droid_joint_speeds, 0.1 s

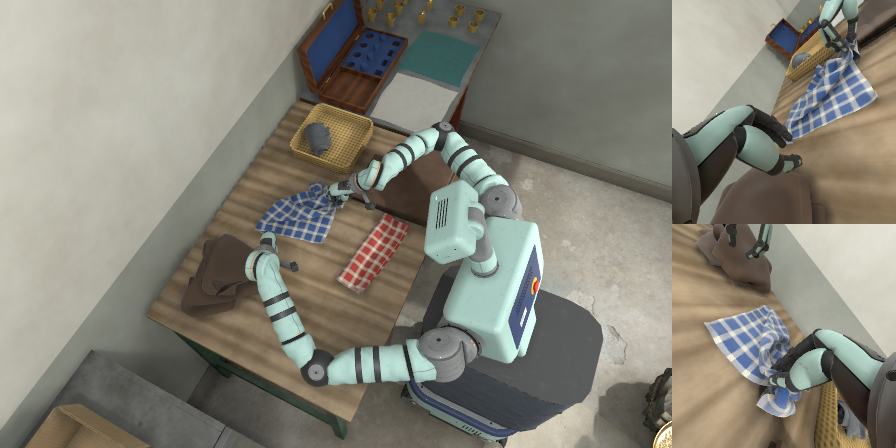R joints 92 62 -52 116 79 -89 84, 619 -101 863, 18 6 -98, 94 30 19, 0, tips 13 30 105, 18 41 105, 3 41 105. L joints 90 54 -37 79 112 -79 5, 702 134 894, 12 -17 -98, -56 80 -21, 22, tips 13 -22 105, 18 -57 105, 4 -56 105. Torso joints 75. Base. Camera 185 601 2148, 27 -43 -86, -89 -45 -5

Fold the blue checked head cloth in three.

[-0.06, 0.09, 0.01, 0.18, 0.06, -0.01, 0.02, 1.00, 0.000, 0.000, 0.000, 0.000, 0.000, 0.000, 0.000, 0.000, 0.000, 0.00, 0.00, 0.00, 0.00, 0.00, 0.00, 0.00, 0.73, 0.000, 0.000, 0.000, 0.000, 0.000, 0.000, 0.000, 0.000, 0.000, 0.000, 0.000, 0.000, 0.00]
